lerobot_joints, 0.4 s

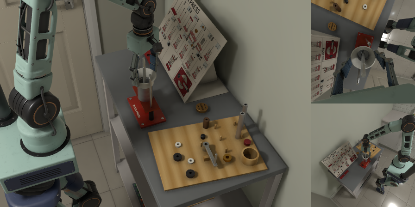R joints -24 13 -2 117 1 51 81, 404 151 183, 0 0 -100, -87 -50 0, 83. Torso joints 400. Base. Camera 82 -848 1089, 24 66 -71, 94 -35 -1
{"j1.pos": -24.1, "j2.pos": 12.5, "j3.pos": -2.4, "j4.pos": 116.8, "j5.pos": 0.6, "j6.pos": 50.9, "j7.pos": 81.4, "grip.pos": 60, "t1.pos": 399.6, "forward.pos": 0.0, "left.pos": 0.0, "turn_left.pos": 0.0}

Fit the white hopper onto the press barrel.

{"j1.pos": -24.1, "j2.pos": 13.3, "j3.pos": -2.3, "j4.pos": 117.4, "j5.pos": 0.7, "j6.pos": 49.4, "j7.pos": 81.4, "grip.pos": 53, "t1.pos": 399.7, "forward.pos": -0.1, "left.pos": 0.0, "turn_left.pos": 0.0}
